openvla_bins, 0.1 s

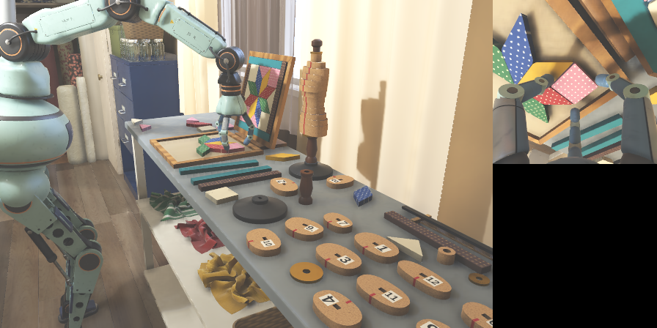R -45 -70 1281, 1 94 34, 65 25 -71, 73, tips 0 -45 147, 38 22 146, -38 22 147. Base. Camera 394, -1 -94 -33

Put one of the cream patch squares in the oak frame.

128 128 128 128 128 128 137 128 128 128 128 128 128 127 128 128 128 128 128
